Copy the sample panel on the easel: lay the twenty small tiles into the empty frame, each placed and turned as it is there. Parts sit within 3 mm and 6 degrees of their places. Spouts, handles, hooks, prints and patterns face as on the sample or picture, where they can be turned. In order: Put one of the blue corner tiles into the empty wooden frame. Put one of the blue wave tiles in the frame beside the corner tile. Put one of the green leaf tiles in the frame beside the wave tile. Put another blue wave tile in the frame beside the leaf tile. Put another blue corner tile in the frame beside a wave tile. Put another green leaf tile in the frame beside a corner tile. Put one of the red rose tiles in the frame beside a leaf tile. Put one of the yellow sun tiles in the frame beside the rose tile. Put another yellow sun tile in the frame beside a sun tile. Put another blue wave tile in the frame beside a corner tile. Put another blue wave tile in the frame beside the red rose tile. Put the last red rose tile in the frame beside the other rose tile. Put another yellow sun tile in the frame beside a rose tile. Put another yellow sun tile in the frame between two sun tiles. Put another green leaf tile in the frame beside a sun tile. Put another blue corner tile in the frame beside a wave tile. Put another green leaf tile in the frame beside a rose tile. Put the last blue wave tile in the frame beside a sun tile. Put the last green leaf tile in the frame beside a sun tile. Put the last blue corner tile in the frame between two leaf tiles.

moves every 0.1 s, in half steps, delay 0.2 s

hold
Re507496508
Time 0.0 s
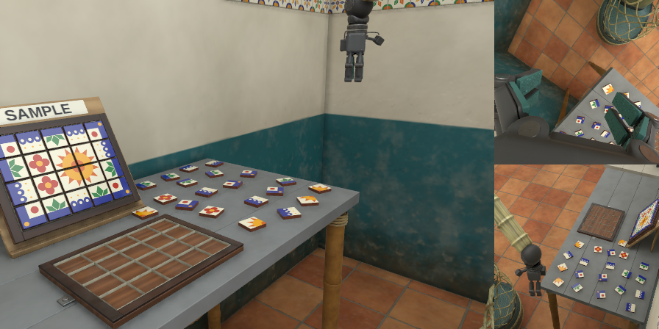C516 R586521572499600500471499404112e643401486

Re519490522
Re521490521
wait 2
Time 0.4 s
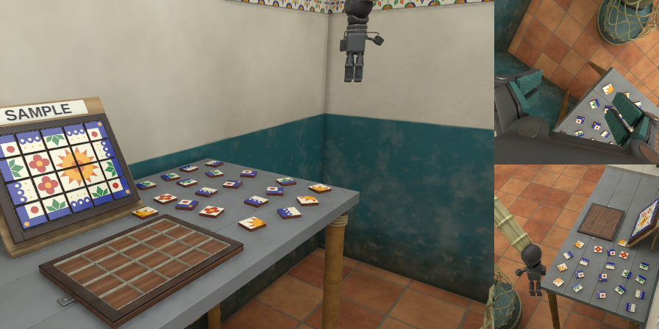C516 R586521572500600500471500404112e646399489

hold
hold
hold
B500500501
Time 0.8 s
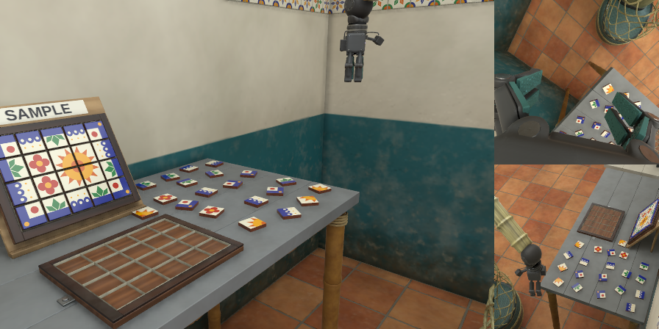C516 R586521572500600500471500404112e646399490

B500500509
B500500522
R497500497 B500500537
B500500549
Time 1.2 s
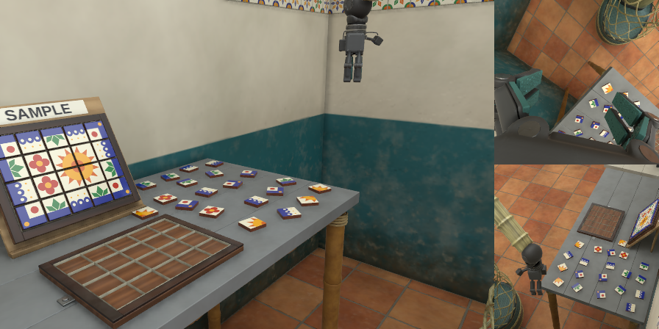C516 R582521568499600500474499403112e645399488

R496498495 B500500560
R499498496 B500500567
B500500572
B500500573
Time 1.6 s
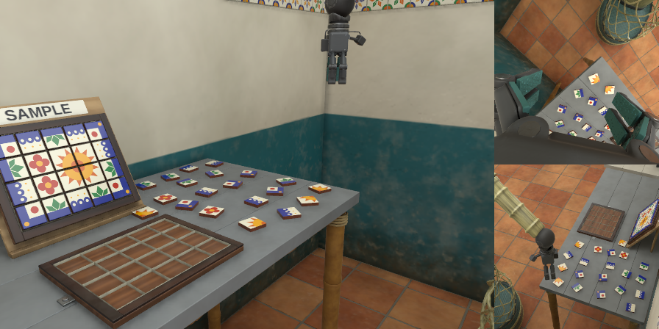C516 R562521546500600499491499400112e638399478

B500500571
B500500566
B500500557
B500500546
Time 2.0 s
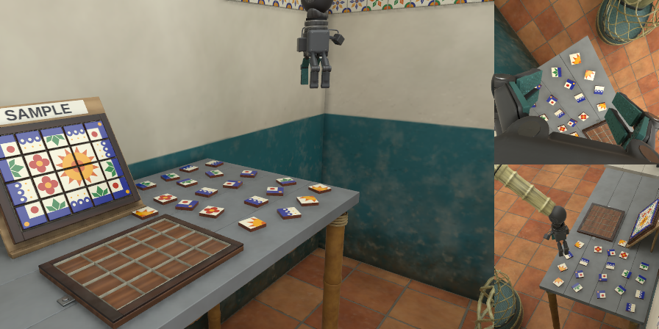C516 R542521515500600500512500401112e631399464

B500500533
R501500504 B500500519
B503500504
R503500503 B515500492
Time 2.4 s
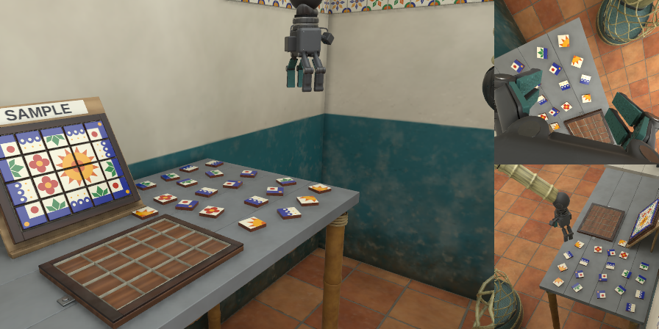C516 R536521498500600500523500403112e629399457

B530500482
R491504498 B543499474
R492504500 B550499470
B550499471
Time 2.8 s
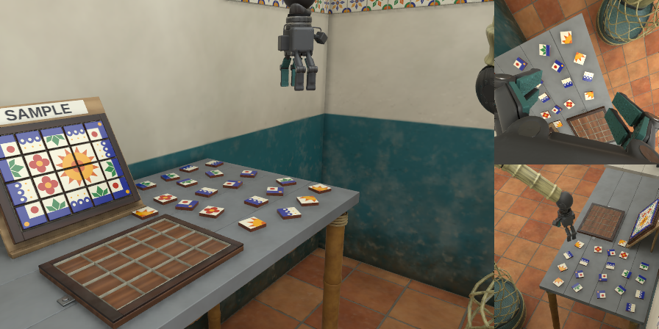C516 R527521503499600500518500402112e619399458

B544499474
B532499481
R503498497 B517500491
hold
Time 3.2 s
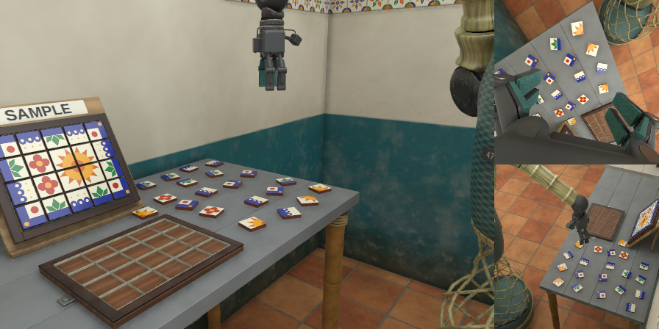C516 R514521513500600499511499401112e602399461

hold
hold
hold
hold
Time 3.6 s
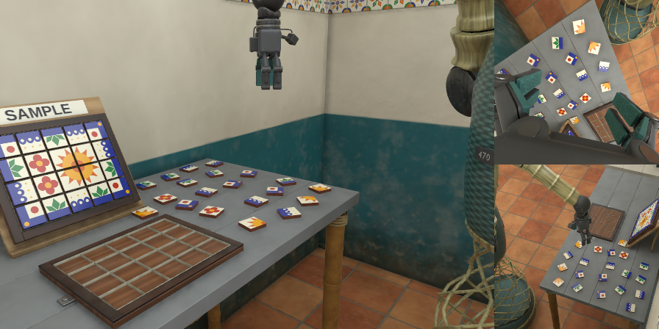C516 R514521513500600500510500401112e601399461

hold
R501504504500496500500
R497514511500492500500
R492534529500482500500
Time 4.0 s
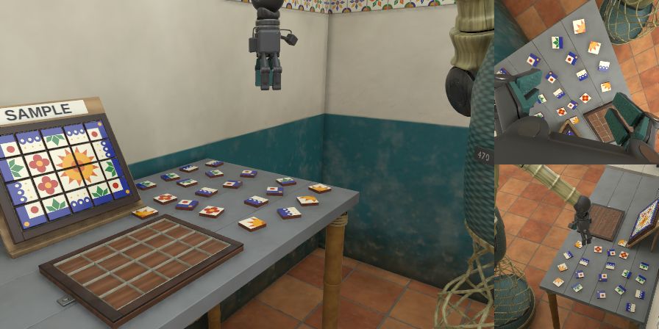C516 R513521513500600500512500401112e600399462

R487554550500468500500
R483576570500456500500
R480590581500450500460e437516620
R479596585500446500460e434526625
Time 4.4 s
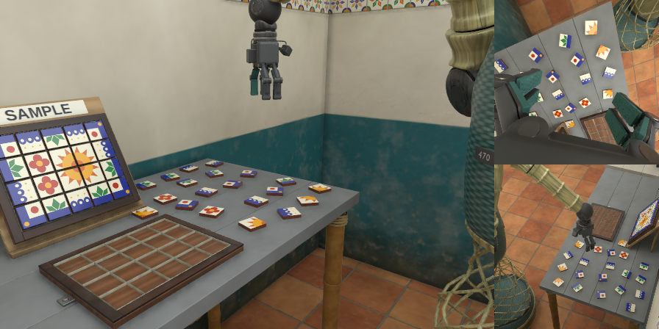C516 R511532523500600499533499406112e592399478

R479596585501444502460e437536629
R480596587501444502467
R480596587502444501500
R478596588502444501500
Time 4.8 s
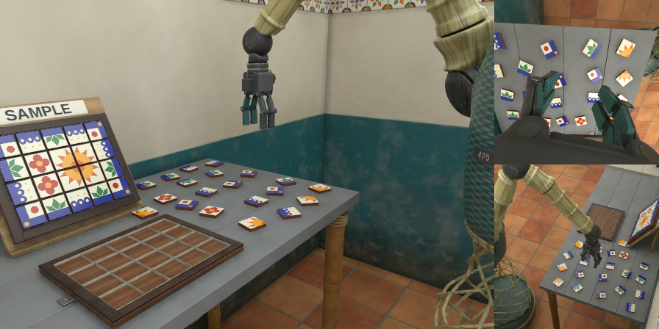C516 R506553542500600499569499427064e579407506

R478596583502444501500
R481592576501448502500
R484584567501456502500
R489564549502470501500
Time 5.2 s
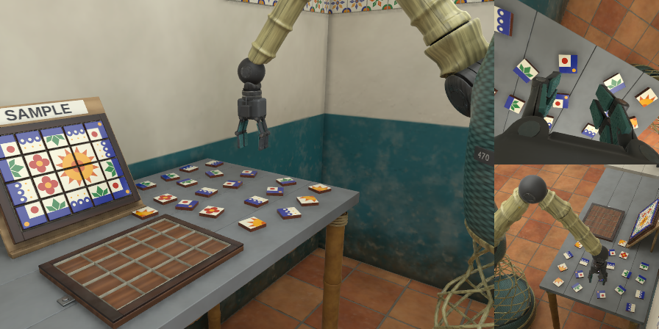C516 R502575560501600499592499461064e569421532

R493540527502482501500e479532529
R496518509e488514510
R500504500501498502500e496504501
hold
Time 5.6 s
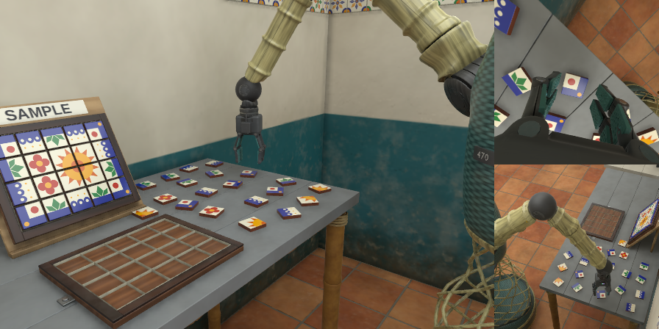C516 R500585568501600500597499476064e564429541

R500498500
hold
hold
hold
hold
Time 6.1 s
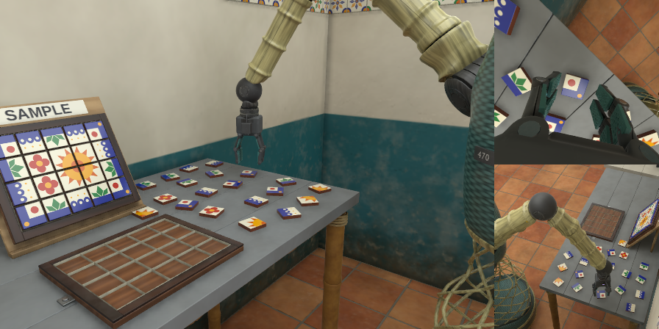C516 R500585568500600500597500476064e565429541

hold
hold
R499498498
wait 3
R498508494
R497516490500498500500
R497526488
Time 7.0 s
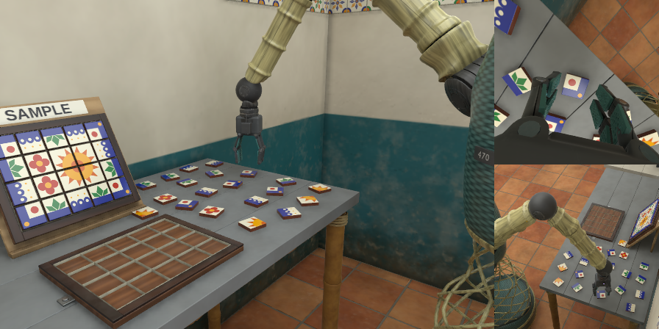C516 R500585567500600500597500476064e564429541

R497530490
R498528494
R499524496
R499518498
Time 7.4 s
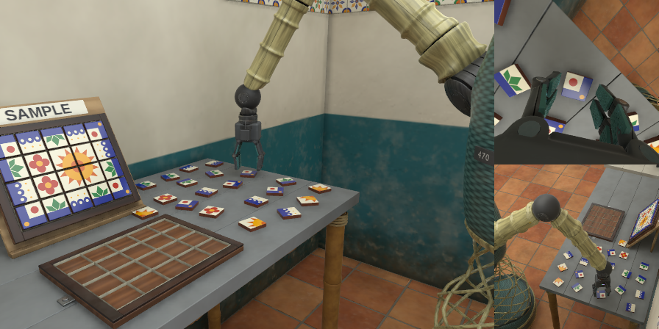C516 R499592565500600500597500477064e560433541

R499510498
R499504498
hold
hold
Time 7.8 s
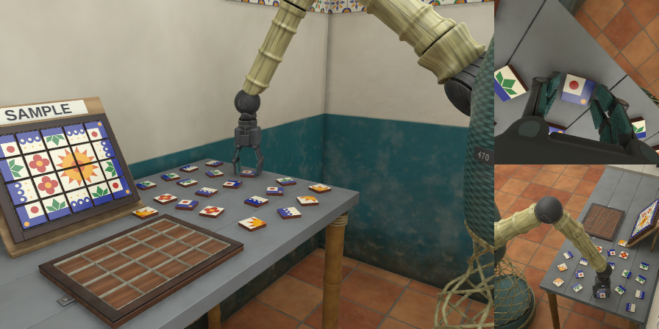C516 R499595565500600500597500477064e559435542

R502500499500500500478
hold
hold
R499498498
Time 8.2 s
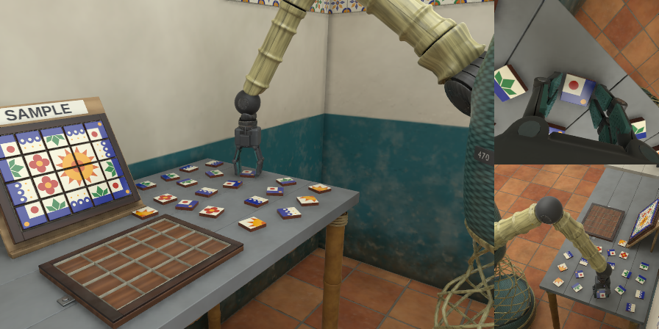C516 R499595565500600500597500477049e559435542

hold
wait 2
R502488499
R499476496
R494462485500504500500
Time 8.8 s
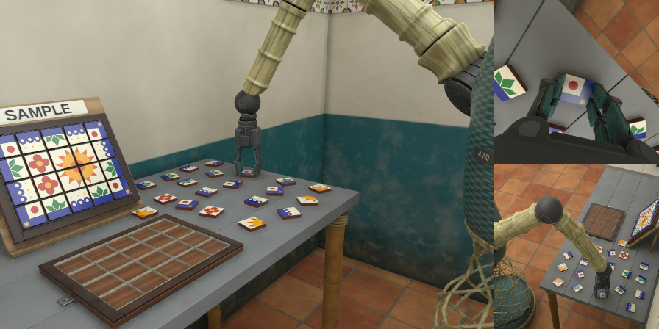C516 R499595565500600500597500477049e559435542

R485452471502510499500
R469452442502522499500
R452456414500532500500
R439472391500542500500
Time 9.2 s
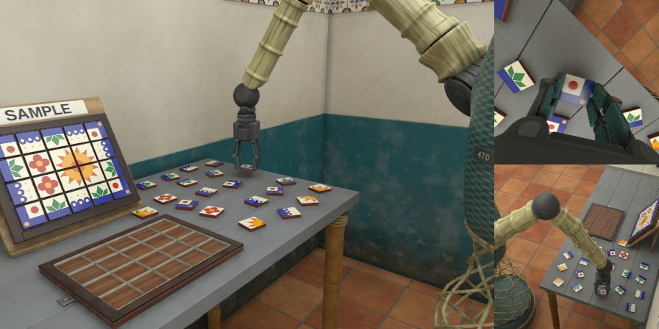C516 R496586561500600500596500471049e560429534

R434486380500546500500e453502376
R432496374500548500500
R430498375501548502500
R433500376499548502500
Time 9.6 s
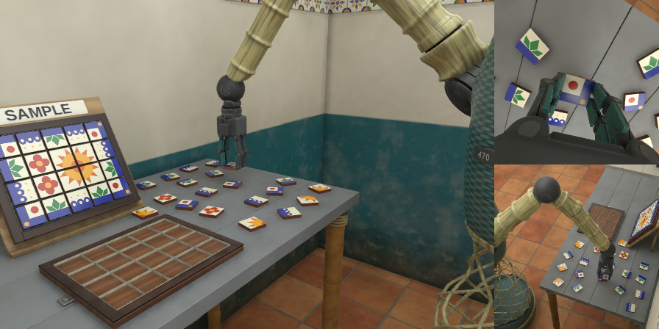C516 R483581537500600501582500443049e551429508

R431500376498548501500
R430500375498548501500e472536377
R428498375501548502500
R430498375501548502500
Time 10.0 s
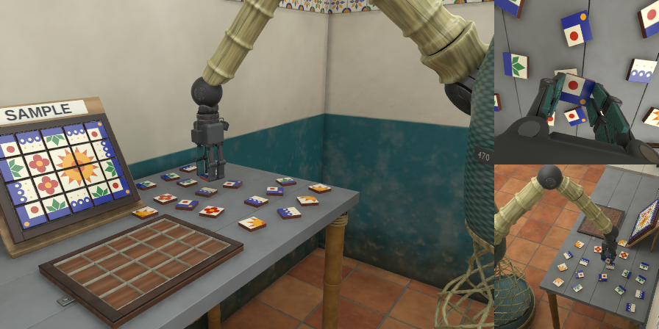C516 R468581510500600500556500417049e543435481

R431498376501546502500
R431500378499546502500
R431500376499548502500e488552422
R431500376498548501500e484550453
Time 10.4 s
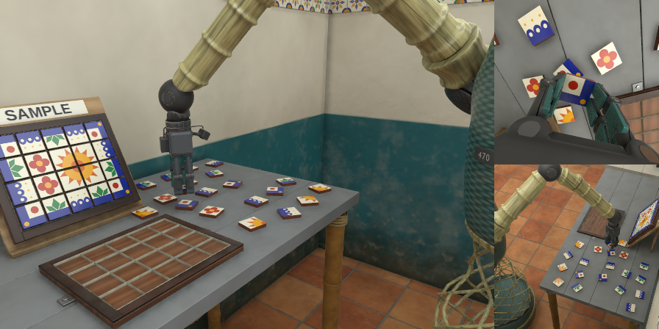C516 R452581482500600501523501403049e540446457

R429500377500548500500e477546484
R429500379499548502500e474546495
R427498378499548502500e474556489
R428500375499548502500e470572484
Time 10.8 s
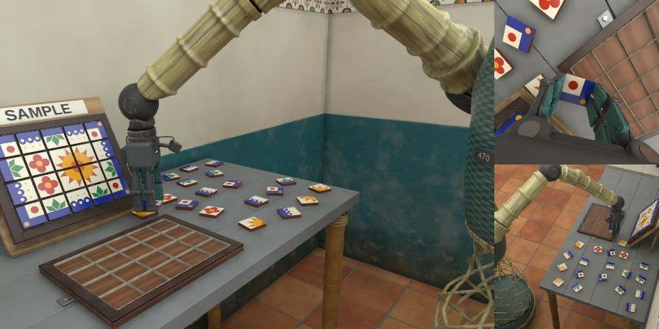C516 R437581455501600501487501401049e535458449

R429504379499548502500e467584480
R435510392499544502500e471594473
R444514408499538502500e475600470
R462516434499526502500e482580480
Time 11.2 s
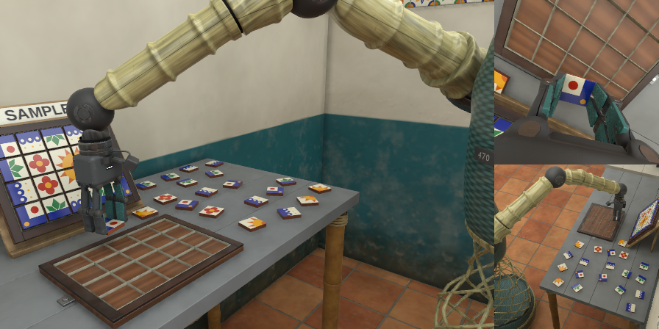C516 R422582428501600500453501412049e529476444

R476516461501516502500e488556493
R488510487e494528500
hold
R499500502
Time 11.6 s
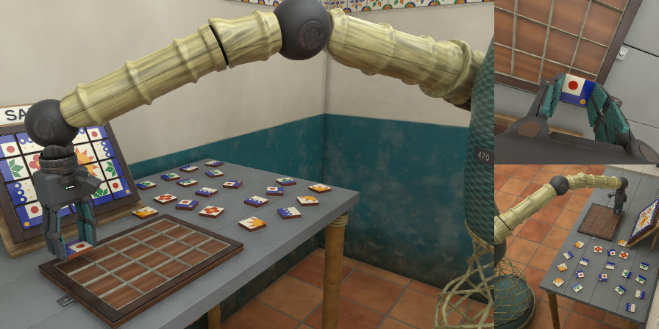C516 R415585415500600501438501422049e526490441

hold
hold
hold
hold
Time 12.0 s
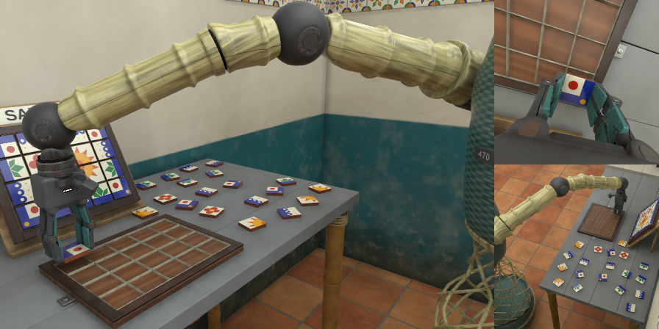C516 R414586415500600500438500422049e525490441

hold
hold
hold
R501500502
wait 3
R503506497
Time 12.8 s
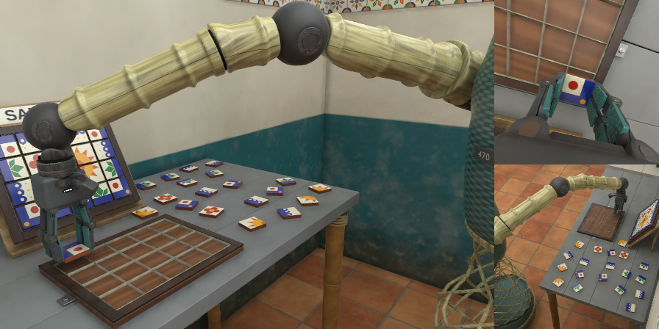C516 R414586415500600500438500422049e525490441

R505514496
R505518496
R504518499
R502516499
R500510500
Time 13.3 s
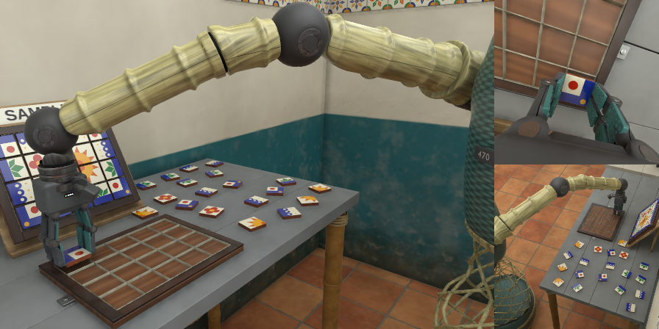C516 R415589415500600500438500422049e525491440

R500504500
R502502501500500500515
hold
R500500500
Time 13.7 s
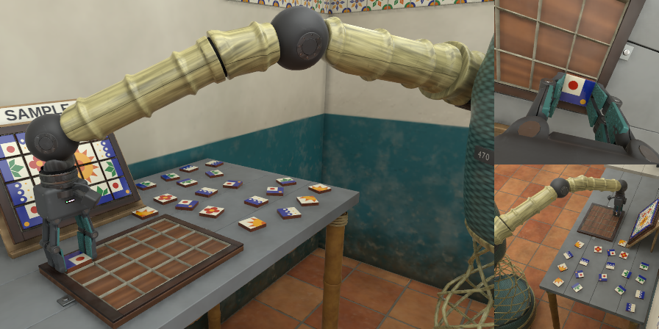C516 R415591415500600500438500422049e525492440

hold
hold
hold
R502492499
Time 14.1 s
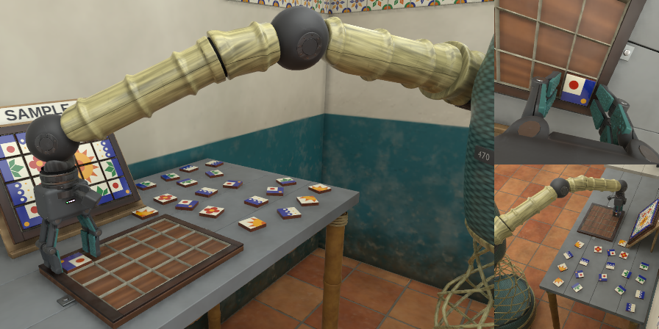C516 R415591415500600500438500422065e525492440

R502484501
R508472512500496500500
R515466529500490500500e509444518
R529462558498482501500e513412536
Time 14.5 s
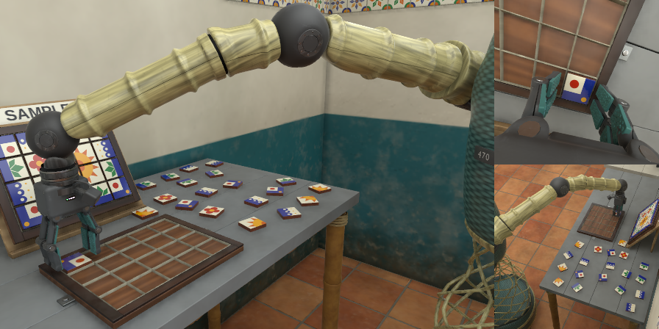C516 R416588416500600500439500421065e526489441

R544468587500474500500e518396549
R551476612500466500500e518398561
R553488624499462498500
R549496634499462498500
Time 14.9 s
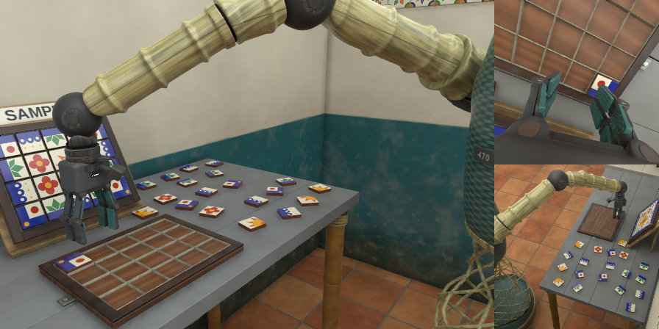C516 R424582433499600500455500411065e530468451

R545500635501462498500
R540500636501460498500
R536498637502460499500
R530498639500462500500
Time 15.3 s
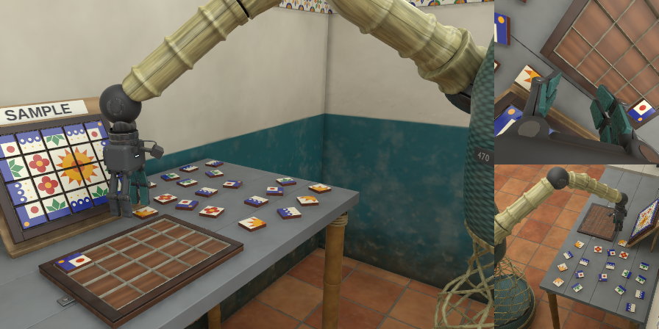C516 R434581463500600500483500401065e532454470

R528500640499462498500
R522500641501462498500
R520500640502462499500
R516498639502462499500
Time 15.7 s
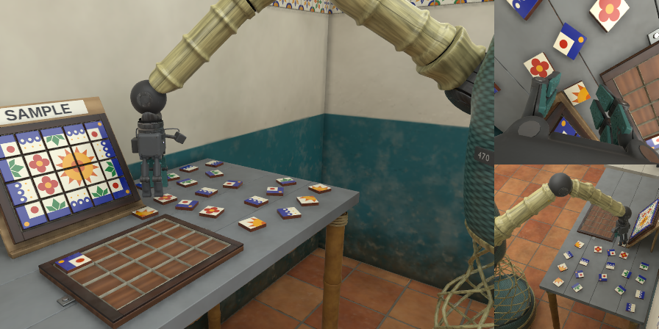C516 R440581493500600500512500401065e534448494

R514498640502462499500
R510500643500462500500
R510500641500462500500
R508500641502460499500
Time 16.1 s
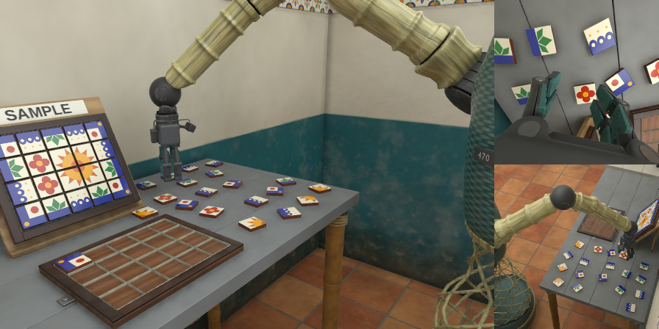C516 R443581524500600500540500408065e538449519

R503498641502460499500
R503502641500462500500
R503506639500462500500
R501516627502466499500
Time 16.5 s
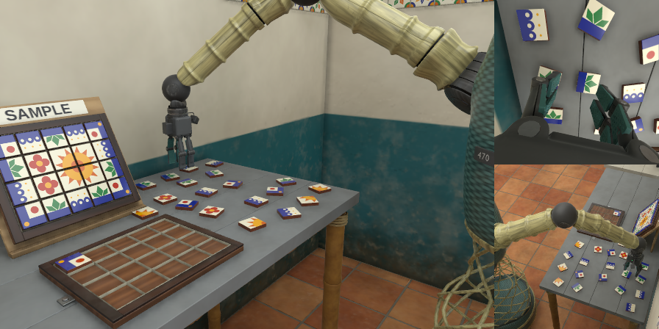C516 R444581555500600499565500424065e543455542

R500524608502470501500
R501526575502478501500
R500524544500488500500
R500518515
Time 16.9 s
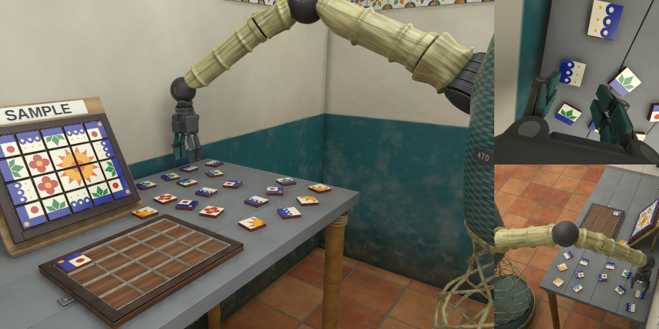C516 R445586579500600500581500441065e545466556

R501508502
R501502498502500501500
hold
hold
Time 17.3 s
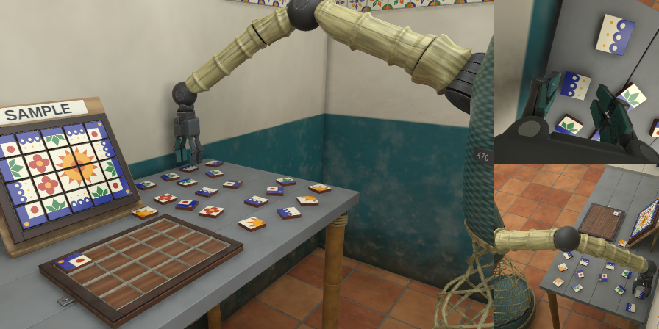C516 R445589582500600500582500443065e545468558

hold
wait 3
R501498498
R501498496
hold
